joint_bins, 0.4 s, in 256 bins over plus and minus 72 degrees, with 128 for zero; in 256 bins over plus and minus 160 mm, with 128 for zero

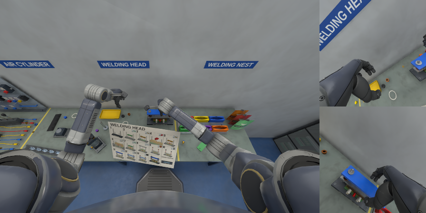R joints 14 34 -65 82 4 -71 47, 527 -7 181, 0 -1 -100, 100 10 0, 55, tips 15 12 124, 24 82 126, 6 82 125, -10 40 66, -21 39 59. L joints 55 37 -62 102 25 -81 17, 522 249 282, 0 0 -100, -100 1 0, 52, tips 15 -13 124, 24 -80 126, 7 -80 125, -10 -40 66, -21 -39 60. Torso joints 770. Base. Head 0 54. Camera 107 1 821, 58 0 -81, 0 -100 0

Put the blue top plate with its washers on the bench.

122 130 131 124 126 125 138 148 128 128 128 128 128 128 128 128 128 128 128 128 128 128 128 128 128 128 128 128 128 128 138 128 128 128 128 128 128 128 128 128 128 128 128 128 128 128 128 128 128 128 128 128
